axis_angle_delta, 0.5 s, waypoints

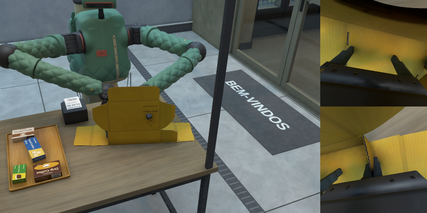R 824 -234 20, 32 -13 -94, -36 -93 0, 3. L 876 -70 16, 13 -5 -99, -36 -93 0, 109. Base. Camera 2113 -613 1036, -75 38 -54, 44 90 2

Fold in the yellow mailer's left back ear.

right position: 0.3 -0.1 -1.3; rotation: 0.63 0.72 0.30 0.8; gripper: 0.3
left position: 0.5 1.5 0.9; rotation: -0.81 0.53 0.25 2.1; gripper: 6.9
base: 0.0 0.0 0.0
